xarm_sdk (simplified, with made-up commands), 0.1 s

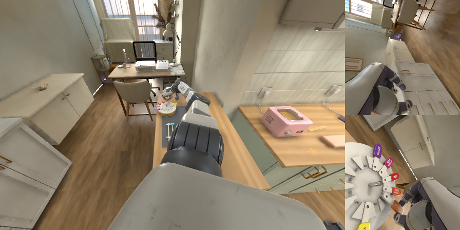R 364 -868 72, 11 -44 -89, 97 23 1, 5, tips 15 33 124, 16 62 126, 7 44 67, -10 41 60, -21 41 55. L 480 339 324, 55 15 -82, -35 93 -6, 12, tips 15 -28 125, 16 -66 126, 7 -43 74, -10 -40 66, -22 -39 59. Base. Head -73 42. Camera 75 -80 640, 22 -71 -67, -96 -29 0
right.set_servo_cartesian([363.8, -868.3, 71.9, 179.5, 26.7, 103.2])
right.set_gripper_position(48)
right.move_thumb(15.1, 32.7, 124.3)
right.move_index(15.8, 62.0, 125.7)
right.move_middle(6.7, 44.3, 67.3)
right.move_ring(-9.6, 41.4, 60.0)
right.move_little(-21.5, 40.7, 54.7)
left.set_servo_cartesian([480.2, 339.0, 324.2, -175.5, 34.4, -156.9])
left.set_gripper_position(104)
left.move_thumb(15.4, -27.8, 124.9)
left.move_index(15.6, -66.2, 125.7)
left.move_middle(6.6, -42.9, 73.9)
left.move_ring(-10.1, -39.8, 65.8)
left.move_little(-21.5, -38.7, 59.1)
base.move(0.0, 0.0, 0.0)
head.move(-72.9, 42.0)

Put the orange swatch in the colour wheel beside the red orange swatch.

right.set_servo_cartesian([363.8, -867.7, 72.0, 179.6, 26.7, 103.1])
right.set_gripper_position(0)
right.move_thumb(15.4, 38.2, 122.9)
right.move_index(16.4, 56.0, 124.0)
right.move_middle(6.6, 44.2, 66.6)
right.move_ring(-9.7, 41.6, 59.8)
right.move_little(-20.5, 40.3, 54.2)
left.set_servo_cartesian([480.1, 339.1, 324.2, -175.5, 34.4, -156.9])
left.set_gripper_position(103)
left.move_thumb(15.2, -27.3, 124.8)
left.move_index(15.5, -66.0, 125.6)
left.move_middle(6.6, -43.0, 74.1)
left.move_ring(-10.2, -39.6, 65.2)
left.move_little(-21.2, -38.7, 59.1)
head.move(-72.7, 42.0)
